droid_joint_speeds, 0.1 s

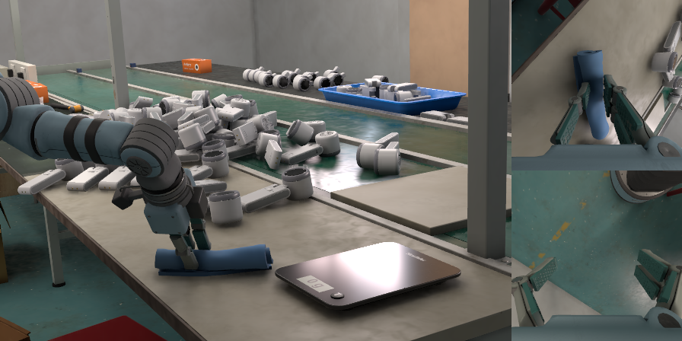R joints 31 24 83 23 -115 -3, 429 -355 865, 0 0 -100, 0 100 0, 120. L joints 39 -7 45 -40 -91 10, 470 283 785, -4 58 -82, -4 81 58, 23. Torso joints 363. Camera 908 -738 1163, -30 93 -23, 95 29 -6

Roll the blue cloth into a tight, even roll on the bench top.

[0.00, 0.00, 0.01, 0.00, 0.00, 0.00, 0.00, 0.40, -0.16, -1.21, -0.59, 0.32, 0.72, 0.81, 0.000]
